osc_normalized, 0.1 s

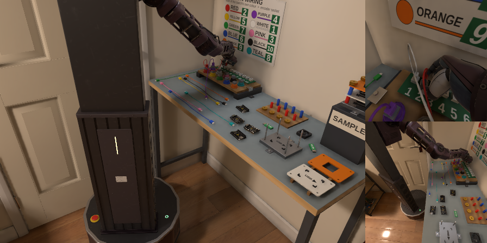R 487 -540 871, 42 24 -87, 52 -85 2, 2, tips 17 30 90, 15 50 92, 6 37 53, -9 36 47, -18 35 42. Base. Camera -1053 -221 1446, 85 -4 -53, -4 -100 1

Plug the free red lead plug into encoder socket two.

[0.000, 0.000, 0.000, 0.000, 0.000, 0.000, 1.00, 0.000, 0.000, 0.000, 0.000, 0.000, 0.000, 0.000, 0.000, 0.000, 0.000, 0.000, 0.000, 0.000, 0.000, 0.000, 0.000, 0.000, 0.000]
